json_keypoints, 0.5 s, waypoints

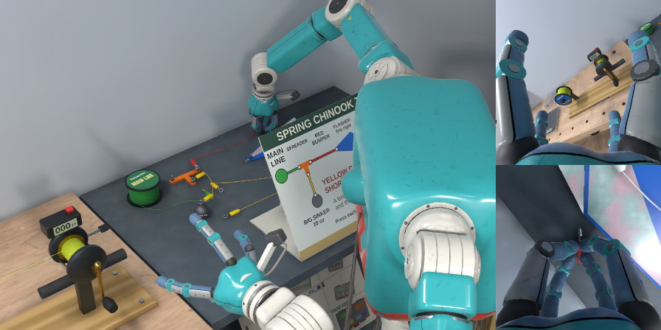R 323 -705 19, 3 -25 -97, 58 80 -18, 7, tips 0 -9 122, 12 0 123, 0 12 123, -11 0 123. L 393 322 431, 66 -75 -7, -74 -67 5, 126, tips 0 73 123, 73 0 123, 0 -73 123, -73 0 123. Base. Camera 278 1261 1258, 4 -82 -57, -100 -3 -3
{"right": {"points": [318.9, -675.5, 135.3, 315.3, -715.9, 21.5, 330.8, -694.5, 16.6], "thumb": [0.0, -8.7, 121.7], "index": [11.5, 0.0, 122.5], "middle": [0.0, 11.6, 122.6], "ring": [-10.9, 0.0, 122.5]}, "left": {"points": [313.9, 411.8, 439.6, 339.1, 273.7, 434.5, 447.8, 371.0, 427.8], "thumb": [0.0, 72.7, 123.1], "index": [72.8, 0.0, 123.1], "middle": [0.0, -72.8, 123.1], "ring": [-72.8, 0.0, 123.1]}, "base": [0.0, 0.0, 0.000]}

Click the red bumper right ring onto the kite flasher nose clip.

{"right": {"points": [310.5, -626.6, 111.0, 316.8, -706.9, 21.6, 328.7, -693.6, 12.7], "thumb": [0.0, 0.3, 115.7], "index": [-3.6, 0.0, 113.5], "middle": [0.0, -3.5, 113.6], "ring": [4.1, 0.0, 113.5]}, "left": {"points": [314.2, 411.7, 439.6, 339.3, 273.6, 434.4, 448.1, 370.9, 427.7]}, "base": [0.2, 0.0, 0.000]}
